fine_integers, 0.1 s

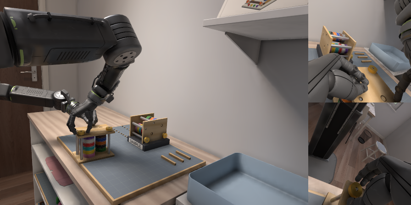R 427 33 140, 0 0 -100, -90 44 0, 31, tips 12 17 105, 18 61 105, 3 61 105, -11 62 102, -23 63 91. L 499 83 140, -33 -82 -46, -93 38 -1, 0, tips 14 -38 103, 20 -45 106, 5 -37 103, -9 -35 51, -18 -34 46. Base. Camera 52 -617 401, 75 63 -20, 65 -76 6
42745,3325,13952,-16572,26680,-32,3104,1221,1749,10454,1757,6118,10494,305,6108,10511,-1075,6167,10197,-2310,6330,9127,49949,8286,14011,11846,-17699,7321,0,1436,-3764,10332,2045,-4469,10573,465,-3682,10257,-861,-3466,5082,-1766,-3409,4586,0,0,0

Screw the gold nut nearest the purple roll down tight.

42769,3320,13941,-16575,26680,-31,2507,1221,2149,10454,1757,5818,10494,305,5708,10511,-1075,5768,10197,-2310,5830,9128,49931,8264,13803,11859,-17696,7292,0,1367,-3958,10244,1976,-4253,10486,504,-3959,10443,-867,-3467,5073,-1736,-3413,4579,-2,-11,-2
